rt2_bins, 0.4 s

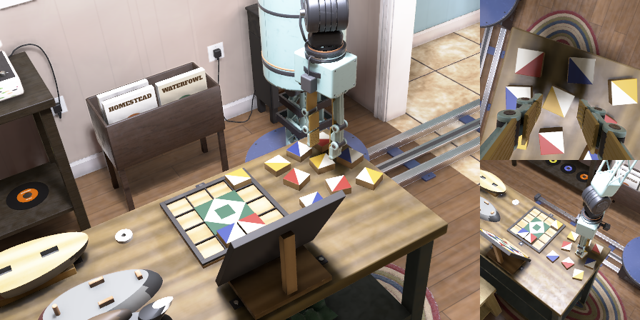R 611 -355 76, 0 -2 -100, 98 17 -1, 60. Camera 1565 -1041 944, -71 34 -61, 49 87 -9

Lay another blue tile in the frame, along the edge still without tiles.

0 140 170 117 129 127 139 168
